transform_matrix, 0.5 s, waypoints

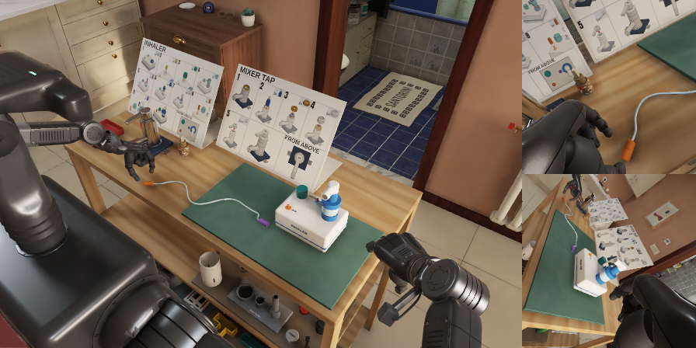R 432 -358 203, 35 11 -93, 40 88 25, 56, tips 15 -1 125, 16 95 126, 7 43 74, -10 40 66, -21 39 60. L 428 440 39, -6 -26 -96, -100 6 5, 24, tips 15 -20 125, 16 -74 125, 7 -44 74, -10 -40 66, -22 -39 60. Base. Camera -96 -452 883, 59 46 -66, 61 -79 -1
right matrix: -0.851 0.397 0.345 0.432 0.457 0.882 0.113 -0.358 -0.260 0.254 -0.932 0.203; gripper: 0.056; thumb: 0.015 -0.001 0.125; index: 0.016 0.095 0.126; middle: 0.007 0.043 0.074; ring: -0.010 0.040 0.066; little: -0.021 0.039 0.060
left matrix: -0.043 -0.997 -0.059 0.428 -0.963 0.057 -0.262 0.440 0.265 0.046 -0.963 0.039; gripper: 0.024; thumb: 0.015 -0.020 0.125; index: 0.016 -0.074 0.125; middle: 0.007 -0.044 0.074; ring: -0.010 -0.040 0.066; little: -0.022 -0.039 0.060
base: 0.000 0.000 0.000

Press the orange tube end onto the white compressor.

right matrix: -0.851 0.397 0.344 0.432 0.458 0.882 0.115 -0.358 -0.258 0.255 -0.932 0.203; thumb: 0.015 -0.001 0.124; middle: 0.007 0.044 0.074
left matrix: 0.153 -0.981 -0.120 0.433 -0.988 -0.156 0.019 0.427 -0.037 0.116 -0.993 0.044; gripper: 0.023; thumb: 0.015 -0.019 0.125; index: 0.016 -0.073 0.125; little: -0.021 -0.039 0.059
